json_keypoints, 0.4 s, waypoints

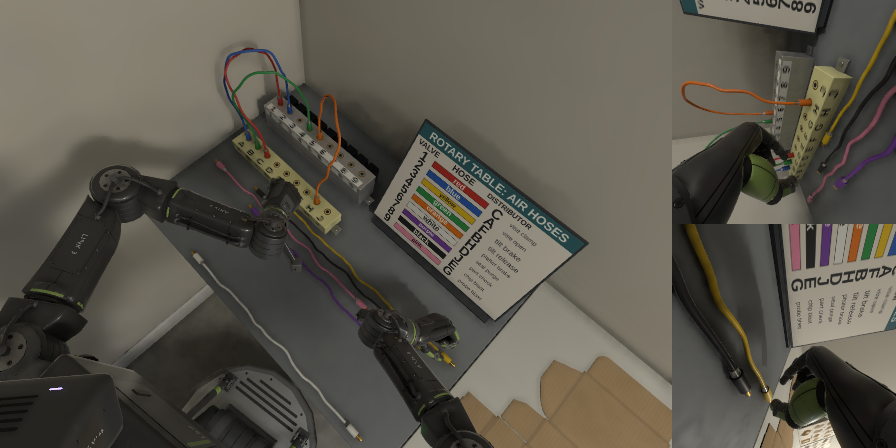R 506 -347 35, -13 -72 -68, 98 -18 0, 12, tips 15 27 124, 15 66 125, 7 43 74, -10 40 66, -21 40 59. L 561 181 120, 13 72 -68, -98 18 0, 13, tips 15 -27 124, 15 -67 125, 6 -43 74, -10 -40 66, -22 -39 59. Base. Camera 241 -212 1034, 35 23 -91, 57 -82 1
{"right": {"points": [521.7, -261.1, 117.2, 489.9, -344.4, 35.2, 521.5, -350.2, 35.2], "thumb": [15.1, 27.4, 124.2], "index": [15.2, 65.9, 125.1], "middle": [6.6, 43.3, 74.0], "ring": [-9.7, 40.0, 66.0], "little": [-21.1, 39.6, 59.3]}, "left": {"points": [544.8, 94.6, 201.8, 544.3, 183.8, 119.8, 576.9, 177.8, 119.7], "thumb": [15.0, -26.9, 124.3], "index": [15.4, -66.9, 125.1], "middle": [6.4, -43.1, 73.8], "ring": [-9.9, -40.3, 65.7], "little": [-21.5, -39.4, 59.4]}, "base": [0.0, 0.0, 0.000]}

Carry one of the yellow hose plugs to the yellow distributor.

{"right": {"points": [516.9, -265.4, 94.5, 491.5, -350.0, 12.6, 511.2, -353.5, 12.6], "thumb": [16.7, 44.1, 120.0], "index": [17.9, 50.1, 120.9], "middle": [6.4, 43.2, 69.9], "ring": [-9.8, 39.9, 62.1], "little": [-21.2, 39.4, 55.8]}, "left": {"points": [545.1, 94.1, 202.1, 544.5, 183.2, 120.0, 577.4, 177.2, 120.0], "thumb": [15.1, -26.1, 124.6], "index": [15.3, -66.7, 125.1], "middle": [6.3, -43.1, 73.9], "ring": [-10.0, -40.3, 65.3], "little": [-20.9, -39.4, 58.7]}, "base": [0.8, 0.3, 0.000]}
